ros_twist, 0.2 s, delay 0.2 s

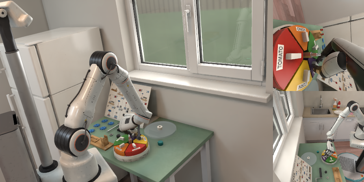R 473 385 88, 41 46 -79, -69 72 6, 0, tips 22 50 176, 23 79 178, 9 64 89, -14 60 80, -31 60 72. Base. Camera -69 -1045 957, 37 86 -36, 88 -44 -15

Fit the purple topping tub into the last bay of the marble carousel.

twist: {linear: {x: 0.004, y: -0.003, z: 0.027}, angular: {x: 0.00, y: 0.00, z: 0.00}}
gripper: {position: 0.003}
thumb: {thumb_x: 0.000, thumb_y: -0.006, thumb_z: 0.000}
index: {index_x: -0.001, index_y: 0.006, index_z: 0.001}
middle: {middle_x: 0.000, middle_y: 0.000, middle_z: 0.000}
ring: {ring_x: 0.000, ring_y: 0.000, ring_z: 0.000}
little: {little_x: 0.000, little_y: 0.000, little_z: 0.000}
cmd_vel: {linear: {x: 0.000, y: 0.000}, angular: {z: 0.00}}
